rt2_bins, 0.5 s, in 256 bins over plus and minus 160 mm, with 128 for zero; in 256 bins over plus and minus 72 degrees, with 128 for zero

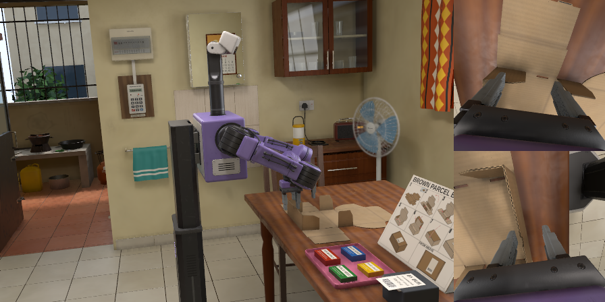R 364 33 836, 0 0 -100, -100 2 0, 48. L 467 168 836, -1 0 -100, 100 -2 -1, 88. Base. Camera -240 -1903 1476, 16 97 -18, 98 -17 -6

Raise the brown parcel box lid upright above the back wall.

0 133 128 96 128 128 128 214 128 128 128 128 128 128 16 128 128 128
